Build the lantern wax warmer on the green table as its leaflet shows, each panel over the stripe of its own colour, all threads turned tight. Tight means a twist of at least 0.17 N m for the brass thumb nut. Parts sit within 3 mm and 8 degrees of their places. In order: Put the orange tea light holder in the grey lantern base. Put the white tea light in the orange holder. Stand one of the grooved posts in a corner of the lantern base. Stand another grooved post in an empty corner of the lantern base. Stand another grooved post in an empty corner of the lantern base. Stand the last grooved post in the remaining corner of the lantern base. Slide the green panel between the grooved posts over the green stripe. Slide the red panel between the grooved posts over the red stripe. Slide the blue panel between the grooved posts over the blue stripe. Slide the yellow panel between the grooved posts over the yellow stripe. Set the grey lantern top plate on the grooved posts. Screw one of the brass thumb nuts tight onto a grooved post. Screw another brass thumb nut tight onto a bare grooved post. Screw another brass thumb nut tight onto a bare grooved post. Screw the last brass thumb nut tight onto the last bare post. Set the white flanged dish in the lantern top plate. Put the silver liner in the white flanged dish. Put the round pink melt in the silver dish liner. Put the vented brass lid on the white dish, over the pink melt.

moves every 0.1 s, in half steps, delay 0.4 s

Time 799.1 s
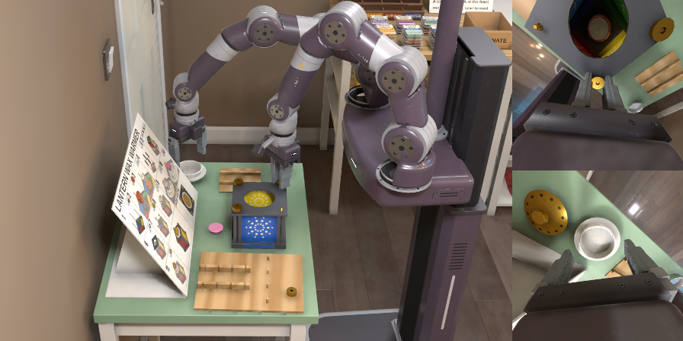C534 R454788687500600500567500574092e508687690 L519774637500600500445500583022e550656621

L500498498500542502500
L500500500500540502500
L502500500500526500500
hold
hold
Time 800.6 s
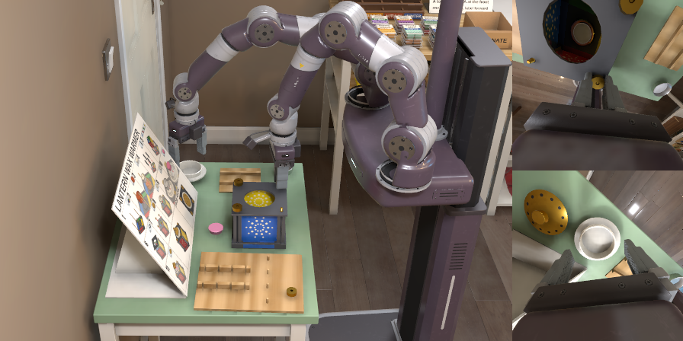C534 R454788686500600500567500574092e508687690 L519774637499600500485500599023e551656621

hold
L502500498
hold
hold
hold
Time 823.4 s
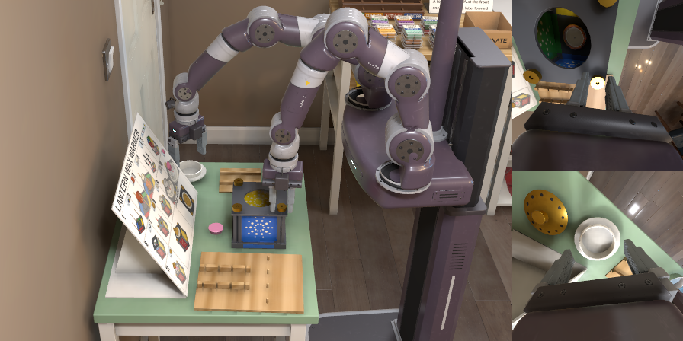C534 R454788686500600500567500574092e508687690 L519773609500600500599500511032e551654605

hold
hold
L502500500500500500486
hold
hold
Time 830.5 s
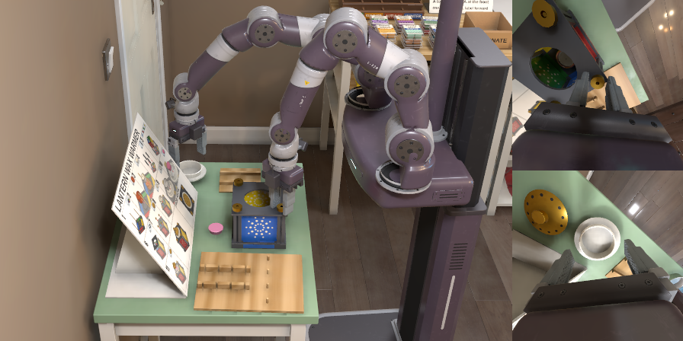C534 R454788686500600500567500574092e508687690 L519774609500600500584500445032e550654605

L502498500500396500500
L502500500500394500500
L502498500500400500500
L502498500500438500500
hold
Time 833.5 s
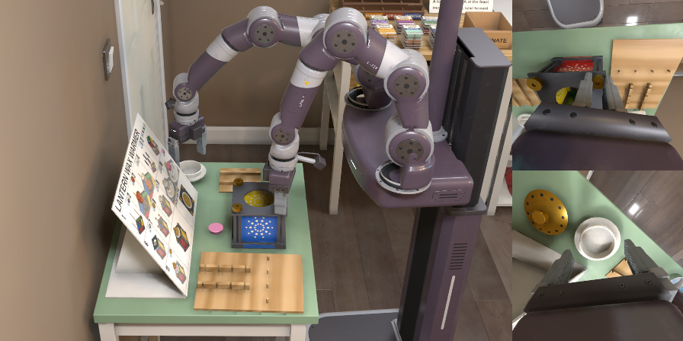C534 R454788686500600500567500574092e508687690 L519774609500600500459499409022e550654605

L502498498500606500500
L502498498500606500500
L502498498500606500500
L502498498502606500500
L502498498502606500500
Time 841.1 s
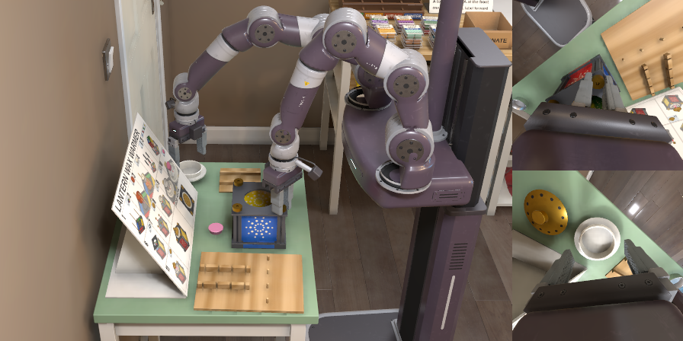C534 R454788687500600500567500574092e508687690 L519774609500600500420500440022e550654605

L502498498500540500500
hold
hold
L502498498500520500500
L502498498500534500500
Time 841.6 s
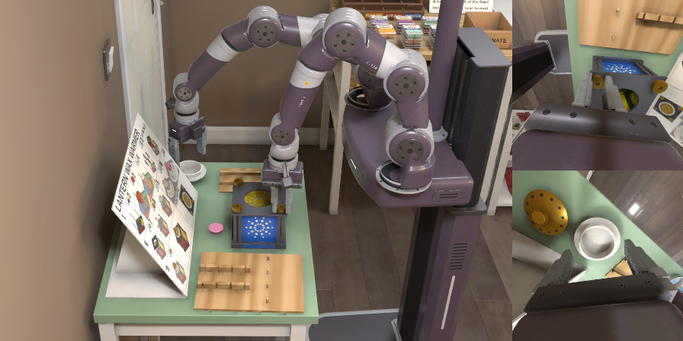C534 R454788686500600500567500574092e508687690 L519774609500600500402500518022e550654605

L502498498500526500500
hold
L502498500500504500500
hold
L502498500500502500512
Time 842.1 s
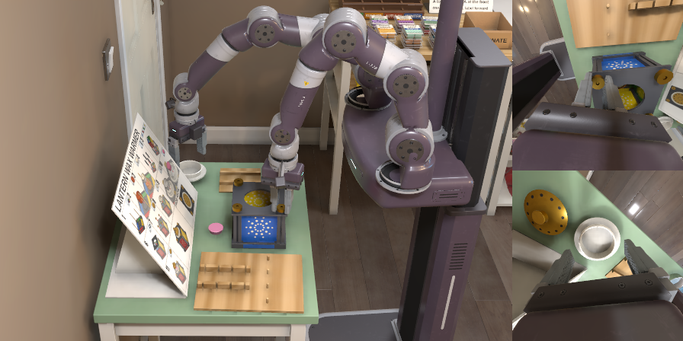C534 R454788686500600500567500574092e508687690 L519774609500600500406500533022e550654605

hold
hold
hold
hold
hold
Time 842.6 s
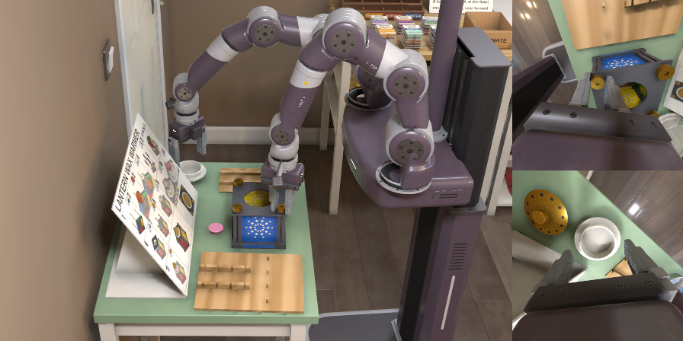C534 R454788686500600500567500574092e508687690 L519774609500600500406500535035e550654606

R502516500 L504482498
R502536498500498500500 L504464502
R502542498 L503458514
R502536500 L503464524
R500522500 L501478520
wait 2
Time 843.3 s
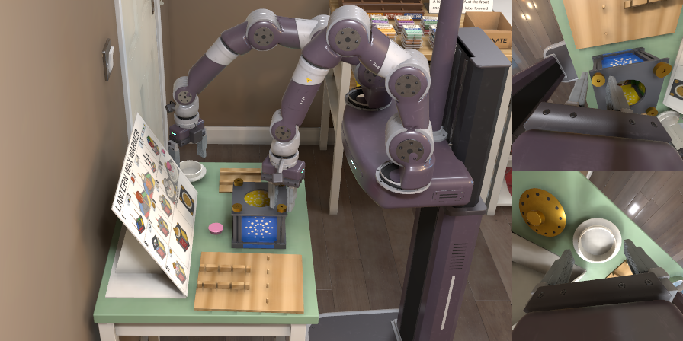C534 R454794686500600500566500575092e506692690 L519769610500600500407500536034e554651606

hold
hold
R504498500500500500479 L504498500500502500478
L503494524
R502498500 L504488560
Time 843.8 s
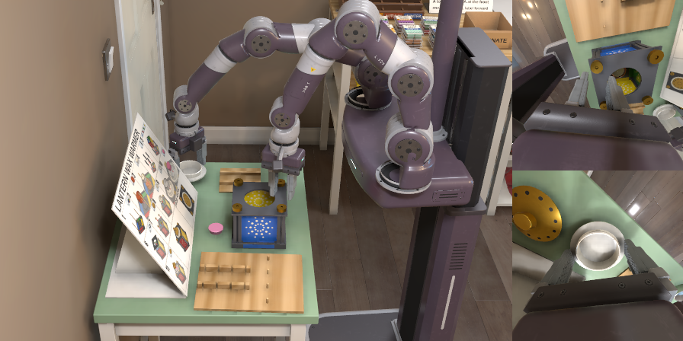C534 R454798686500600500566500575092e506694690 L519766613500600499407500536034e556649607

L505486590
L506486608502502500500
R502498500500500500493 L507498618
R502498500500500500504 L507514618502504500500
L506532614
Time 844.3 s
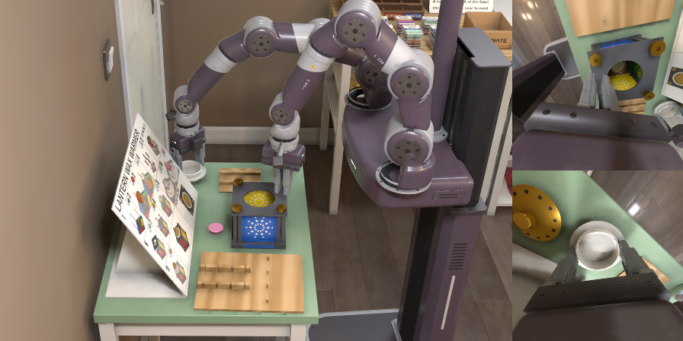C534 R454798686500600500566500575076e506694690 L520764621500600499407500537012e557649612

L506544610
L508552608504502500500
L506554606504504502500
L506556606
L506556604502502500500
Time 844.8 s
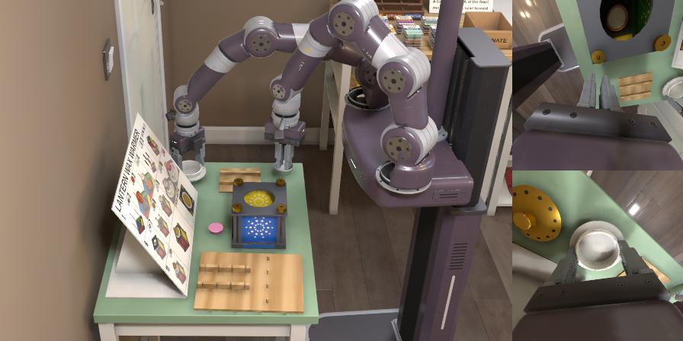C534 R454798686500600500566500575076e506694690 L522768651500600499408501539012e554656629

L506550592502502500500
L504530554
L503510516
R502498498 L502498498500500500500
hold
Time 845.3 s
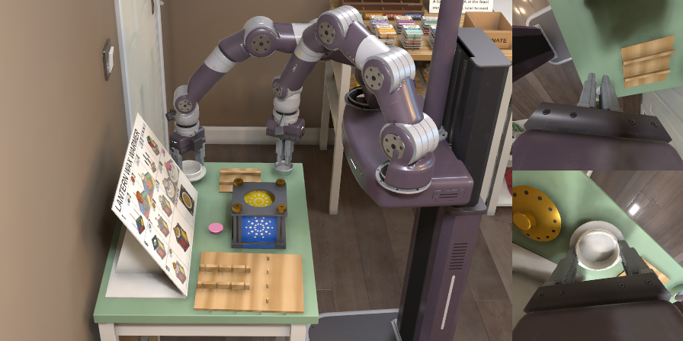C534 R454798686500600500566500575076e506694690 L523781677500600498409501541012e551669646

hold
L502498502
hold
L502496494
L501490480
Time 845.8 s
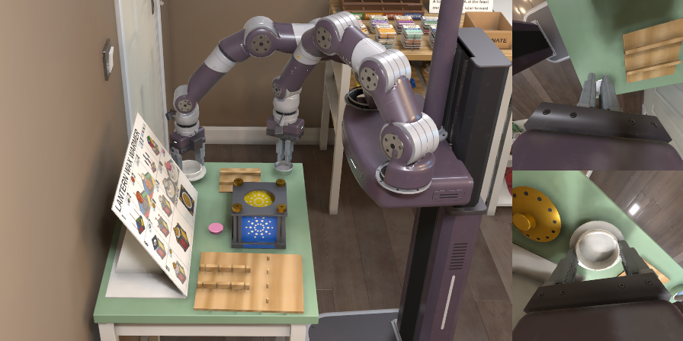C534 R454798687500600500566500575076e506694690 L523785682500600498409501541012e551673649

L500480456502498500500
L497468432502496500500
L495460414500494502500
L496456402500494500500
L494454396500494500500
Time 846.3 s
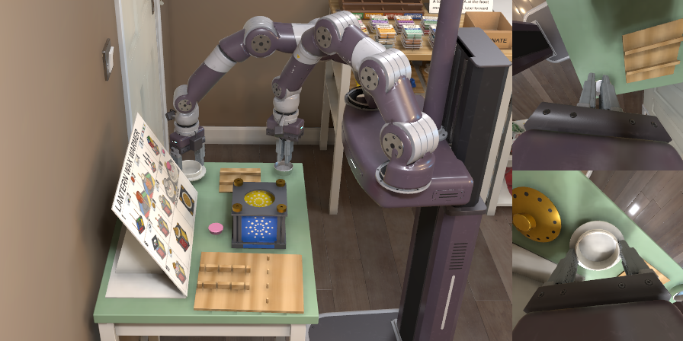C534 R454798687500600500566500575076e505694690 L523783679500600498409501541012e551670646

L494454392498494500500
L496454392498492500500
L496454394498492500500
L494454394498492500500
L494454394498492500500
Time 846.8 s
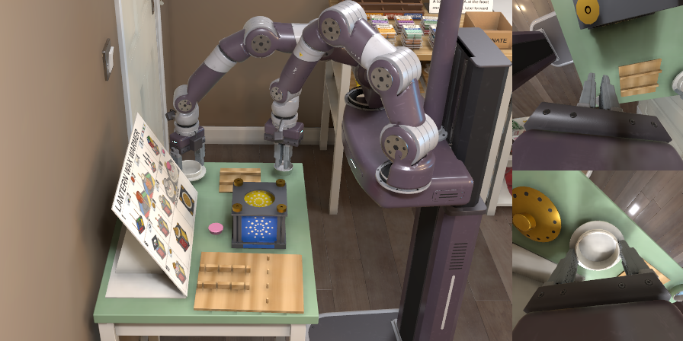C534 R454798687500600500566500575076e505694690 L521773655500600500407500536012e553657628

L494458392498492500500
L494466390498492500500
L494474388498490500500
L492486386498492500500
L492496386498492500500
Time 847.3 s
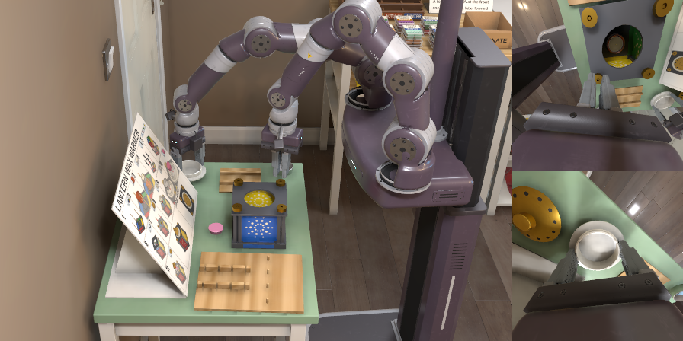C534 R454798687500600500566500575076e505694690 L519761627500600501404499529012e559648610

L492504386498492500500
L494510388498494500500
L494512394498496500500
L495512410498496502500
L496510436
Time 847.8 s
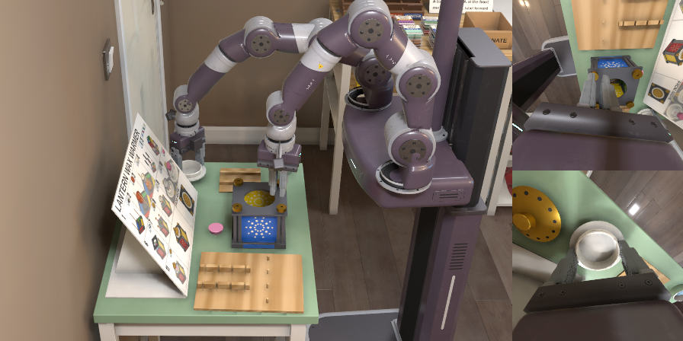C534 R454798687500600500566500575076e505694690 L516757597500600502402499522012e560646597

L500506460496498500500
L501500482
L500498494
hold
hold
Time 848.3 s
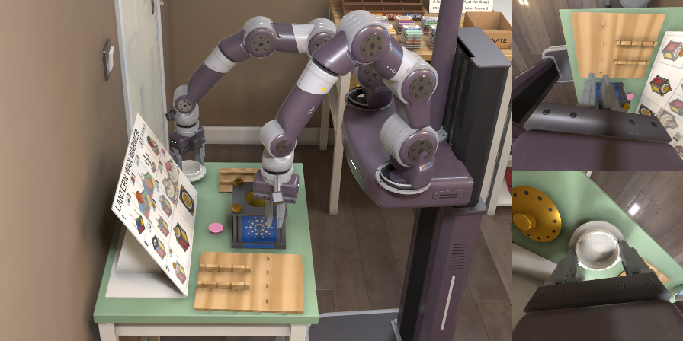C534 R454798686500600500566500575076e506694690 L514760574499600502402499518012e556649588

R504478498
R506460494500498500500
R517448483500496500500
R531446465500492500500
R544440446500488500500
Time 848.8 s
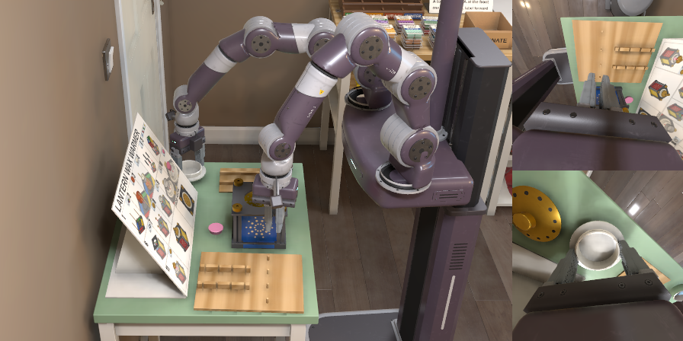C534 R454797686500600500566500575076e506693690 L514760573500600501402500518012e556649588

R557434432500484498500
R563430424500482498500
R565430424500480498500
R565430424500478498500
R565430422500478498500
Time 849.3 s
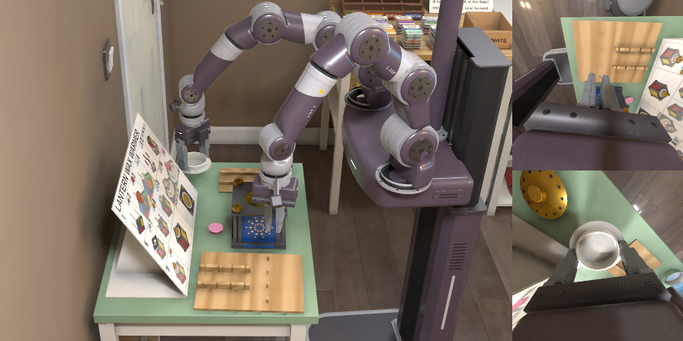C534 R461784677499600500561500579076e514677684 L514760573500600500402500518012e556649588

R567434421498478498500
R569440417498478498500
R571456413500478498500
R573472411500480498500
R576492409498480498500
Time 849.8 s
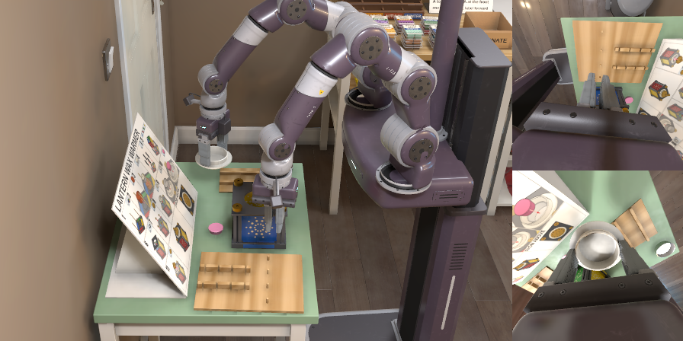C534 R478765657499600501545500589076e529661674 L514760573500600500402500518012e556649588

R573508413498482500500
R565518426498486500500
R552520442498490498500
R533526463498494498500
R517530483498496500500
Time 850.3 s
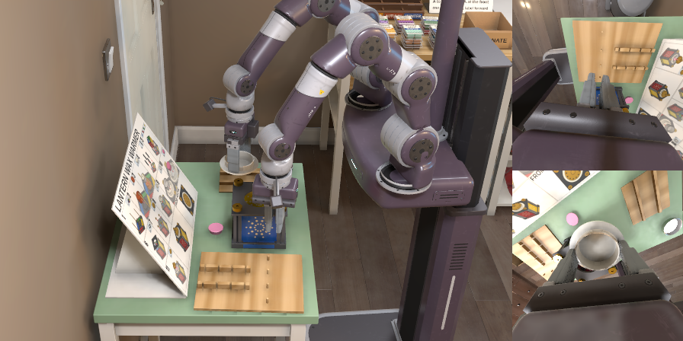C534 R495758635499600501529499596076e539656665 L514760573500600501402500518012e556649588

R506522496
hold
R502498502500500500500
hold
hold
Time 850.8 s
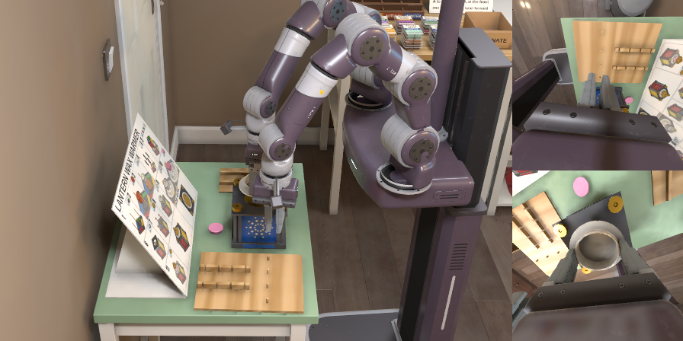C534 R506765622500600500520500598076e542660656 L514760573500600501402500518012e556649588

hold
R502498502
hold
R504498504
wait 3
R502500502
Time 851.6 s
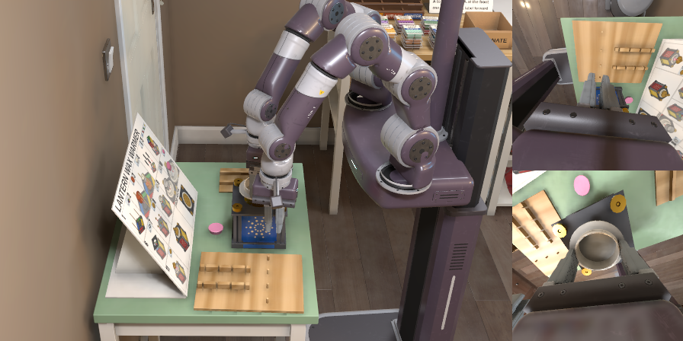C534 R506766622500600500520500598076e542660656 L514760573500600501402500518012e556649588

R502504502
R502508502
R502510504
R502510504
R504508504
R502508502
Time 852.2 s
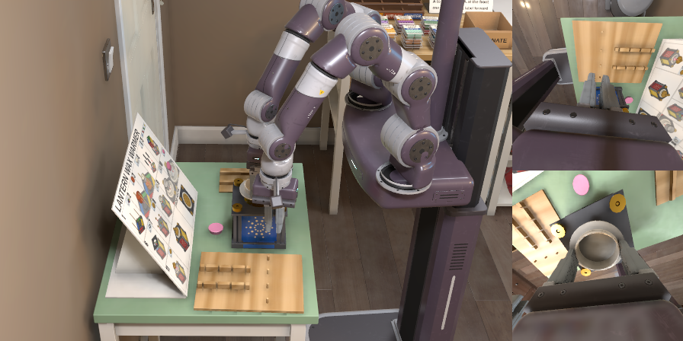C534 R506767622500600500520500598076e541661656 L514760573500600501402500518012e556649588

R502506502
R502506502
R502506502
R502508502
R502508502
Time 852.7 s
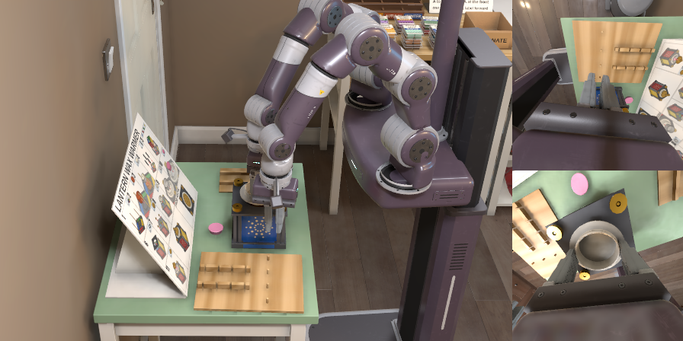C534 R506770622500600500520500598076e540662655 L514760573500600501402500518012e556649588

R502506502
R502506502
R502508502
hold
R502498502
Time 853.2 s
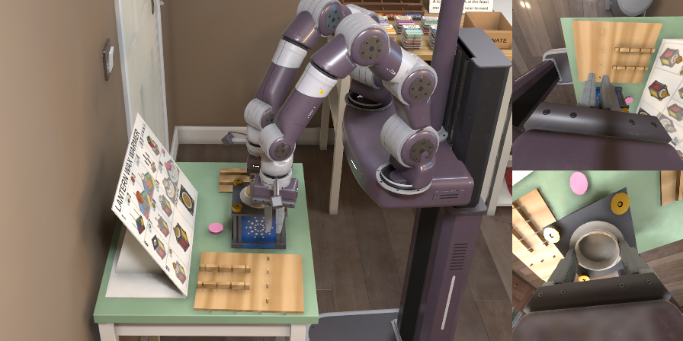C534 R506772622500600500520500598076e540664654 L514760573500600501402500518012e556649588

hold
hold
hold
hold
hold
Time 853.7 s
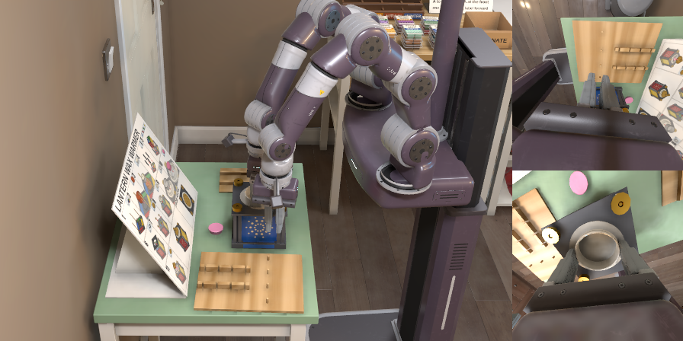C534 R506773622500600500520500598076e539664654 L514760573500600501402500518012e556650588

R502498502500500500510
R502498502500500500509
hold
hold
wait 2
R502480506
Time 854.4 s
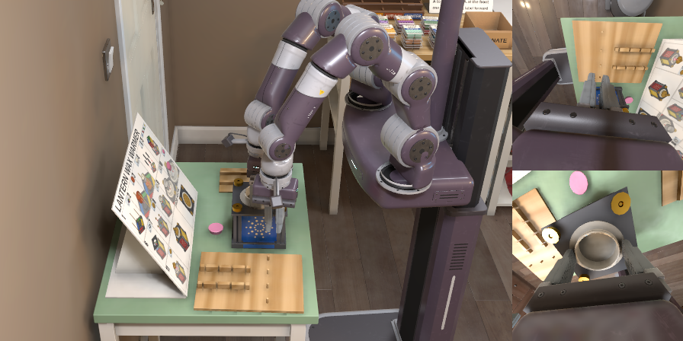C534 R506773622500600500520500598085e539664654 L514760573500600501402500518012e556649588

R503464514500502500500
R511462536500506500500
R516472559500510500460
R521490583500516500460
R524510599500520500460
R528524607500524500467
R528532609502528500500
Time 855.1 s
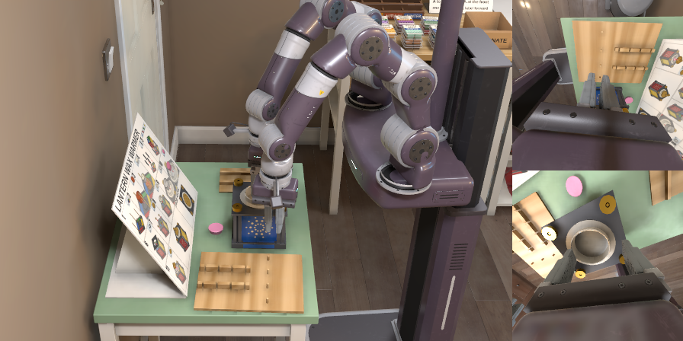C534 R508766629500600500524500597064e543658660 L514760573500600501402500518012e556649588

R528536609502530500500
R528538609502530498500
R530538611502528498500
R530538609502528500500
R528538607500526502500
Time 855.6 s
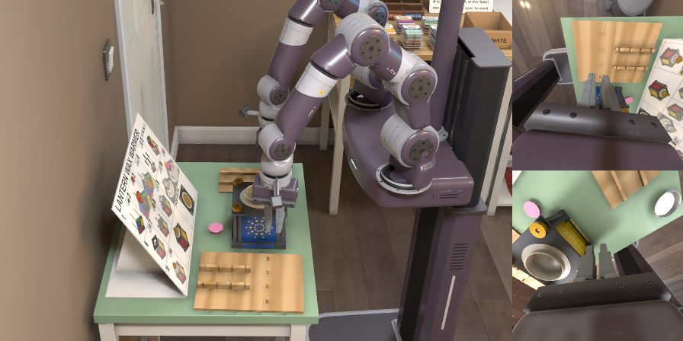C534 R514773656499600499545501589012e543654673 L514760573500600501402500518012e556650588

R526536601502524500500
R523534587502520500500e482526555 Le500498500
R519534569502514500500e492530548 Le496500500
R512532545500508500500e499532532 Le496500500
R507530522500504500500
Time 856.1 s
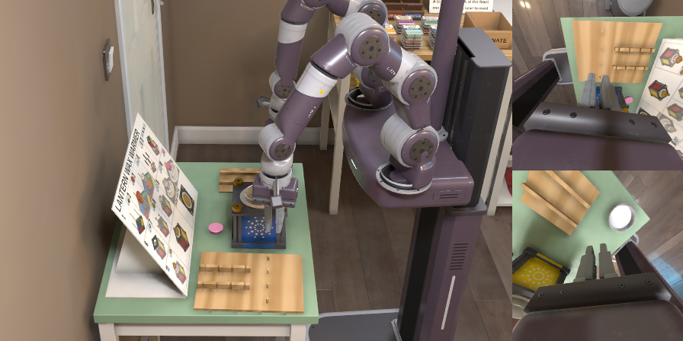C534 R521783684500600499566500575012e536658687 L514760573500600501402500518012e556649588

R502518508500502502500
hold
hold
R504500500
hold
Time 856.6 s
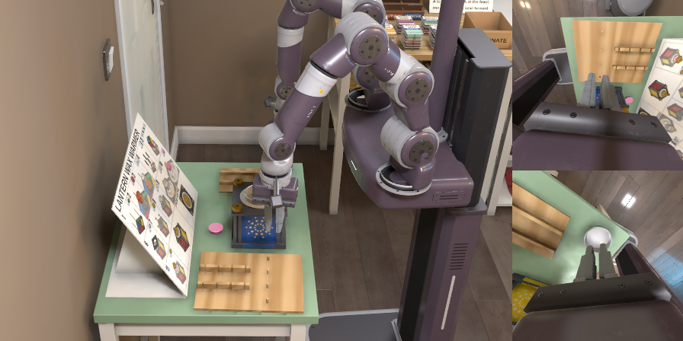C534 R524791695500600500571500570012e534665695 L514760573500600501402500518012e556649587

hold
R498518506
R494538510
R496544508
R500538504e464538505
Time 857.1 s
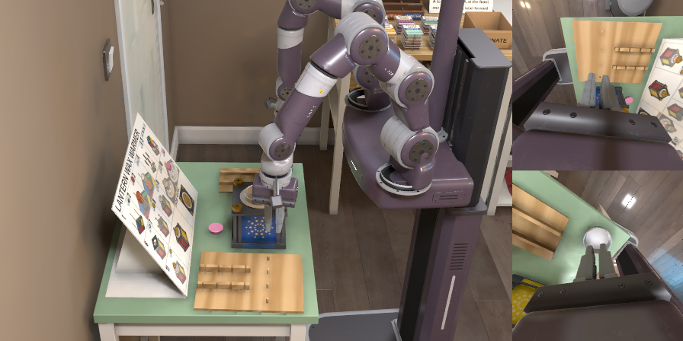C534 R524792695500600500571500570012e534666695 L514760573500600501402500518012e555649587

R502522502e474522501
R502506500500502500513e488508500 Le504504502
R502500500
hold
hold
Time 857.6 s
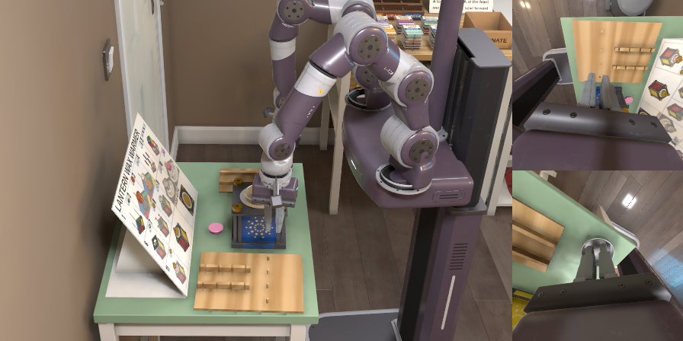C534 R523801696500600500571500570012e526674696 L514760573500600501402500518012e555649587

hold
hold
R500496500500500502508
R502492500
R502482500
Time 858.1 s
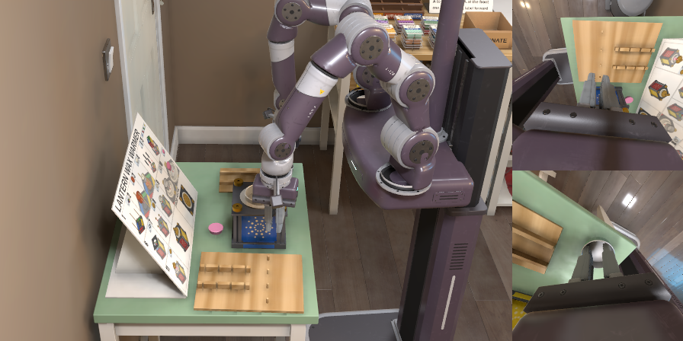C534 R523801696500600500572500570021e525675696 L514760573500600501402500518012e556649588

R500468496
R497460480e507462480 Le498500500
R493456462e507460464
R488454440e526462449
R483452421e540462442
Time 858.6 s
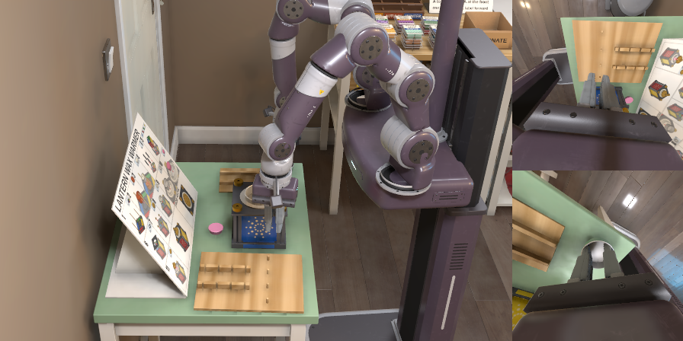C534 R522798696499600500572501569024e528671696 L514760573500600500402500518012e556649588

R483450409e544464440
R480444403500498498500
R478444401
R480446401
R480446401
